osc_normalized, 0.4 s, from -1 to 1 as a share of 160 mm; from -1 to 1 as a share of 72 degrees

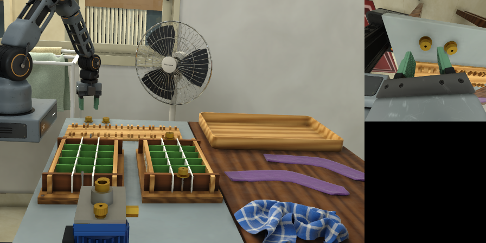R 285 321 67, 0 -1 -100, 93 37 -1, 50. Base. Camera 534 -1605 563, 8 96 -27, 100 -6 7

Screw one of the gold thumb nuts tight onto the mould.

[-0.002, 0.001, -0.052, 0.000, 0.000, 0.000, -0.07, 0.000, 0.000, 0.000]
